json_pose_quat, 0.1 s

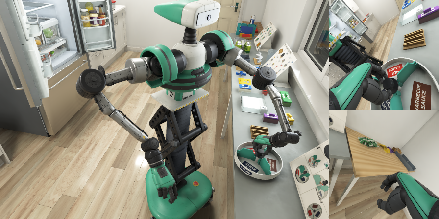R 349 -405 136, 18 -3 -98, 97 -17 18, 29, tips 15 25 124, 23 69 125, 7 69 126, -10 40 66, -22 39 60. L 436 155 101, -4 -2 -100, 97 -22 -3, 28, tips 17 -23 125, 24 -69 126, 6 -63 125, -10 -43 56, -22 -42 51. Base. Camera 739 -776 943, -62 53 -58, 64 77 2
{"right": {"position": [0.349, -0.405, 0.136], "rotation": [0.068, 0.763, 0.640, 0.058], "gripper": 0.029, "thumb": [0.015, 0.025, 0.124], "index": [0.023, 0.069, 0.125], "middle": [0.007, 0.069, 0.126], "ring": [-0.010, 0.040, 0.066], "little": [-0.022, 0.039, 0.060]}, "left": {"position": [0.436, 0.155, 0.101], "rotation": [0.002, -0.782, -0.623, 0.021], "gripper": 0.028, "thumb": [0.017, -0.023, 0.125], "index": [0.024, -0.069, 0.126], "middle": [0.006, -0.063, 0.125], "ring": [-0.010, -0.043, 0.056], "little": [-0.022, -0.042, 0.051]}, "base": [0.000, 0.000, 0.000]}

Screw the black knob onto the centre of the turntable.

{"left": {"position": [0.437, 0.156, 0.105], "rotation": [0.003, -0.782, -0.623, 0.018], "gripper": 0.033, "thumb": [0.017, -0.020, 0.125], "index": [0.024, -0.071, 0.126], "middle": [0.006, -0.066, 0.125], "ring": [-0.011, -0.042, 0.056], "little": [-0.021, -0.041, 0.052]}}
